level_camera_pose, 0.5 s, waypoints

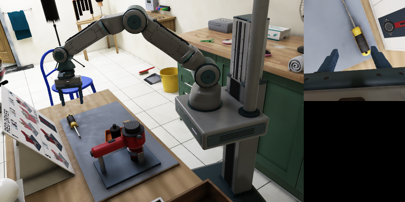R -420 521 1009, -2 99 -15, -99 -5 -16, 72. Base. Camera 647, -4 48 88, 100 9 0
R395630502498599485401495484072 B500500500

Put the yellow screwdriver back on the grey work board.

R402622502491596472401495516081
